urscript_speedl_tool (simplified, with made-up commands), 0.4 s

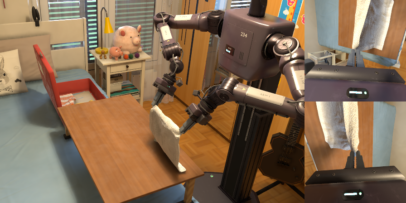R 63 762 1325, -45 80 -40, -71 -59 -38, 5. L 180 751 1098, -60 80 -9, 72 58 39, 3. Base. Camera 1751, 3 49 87, 100 -6 0

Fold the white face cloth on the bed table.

right: speedl(in_tool([-0.012, 0.050, 0.091, 0.00, 0.00, 0.00]), a=5)
right: rq_move(239)
left: speedl(in_tool([-0.020, -0.054, 0.094, 0.01, 0.01, 0.00]), a=5)
left: rq_move(255)
set_base([0.000, 0.000, 0.000])
